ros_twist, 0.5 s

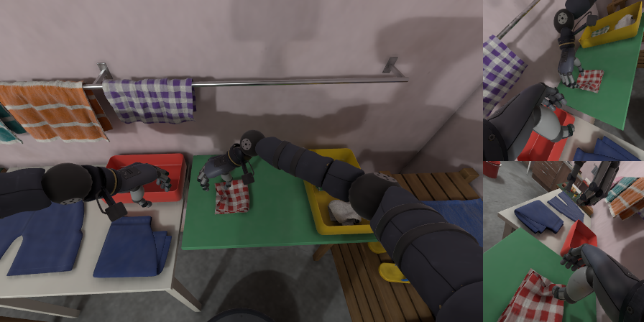R 533 83 909, 1 6 -100, -5 100 6, 47, tips 15 16 124, 21 78 125, 4 78 125, -12 79 122, -28 81 110. L 438 229 1013, 7 -5 -100, -80 60 -9, 44, tips 15 -17 124, 21 -76 125, 4 -76 125, -13 -76 121, -28 -78 109. Base. Head 0 50. Camera 127 0 1528, 64 0 -77, 0 -100 0

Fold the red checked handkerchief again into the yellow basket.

right_twist: {linear: {x: 0.003, y: -0.051, z: 0.022}, angular: {x: 0.08, y: 0.01, z: 0.00}}
right_gripper: {position: 0.046}
right_thumb: {thumb_x: 0.000, thumb_y: 0.002, thumb_z: 0.000}
right_index: {index_x: 0.000, index_y: 0.000, index_z: 0.000}
right_middle: {middle_x: 0.000, middle_y: 0.000, middle_z: 0.000}
right_ring: {ring_x: 0.000, ring_y: -0.002, ring_z: 0.000}
right_little: {little_x: 0.000, little_y: -0.002, little_z: 0.000}
left_twist: {linear: {x: 0.000, y: 0.000, z: 0.000}, angular: {x: 0.00, y: 0.00, z: 0.00}}
left_gripper: {position: 0.044}
left_thumb: {thumb_x: 0.000, thumb_y: 0.000, thumb_z: 0.000}
left_index: {index_x: 0.000, index_y: 0.000, index_z: 0.000}
left_middle: {middle_x: 0.000, middle_y: 0.000, middle_z: 0.000}
left_ring: {ring_x: 0.000, ring_y: 0.000, ring_z: 0.000}
left_little: {little_x: 0.000, little_y: 0.000, little_z: 0.000}
cmd_vel: {linear: {x: 0.000, y: 0.000}, angular: {z: 0.000}}
head: {pan: 0.00, tilt: 0.00}
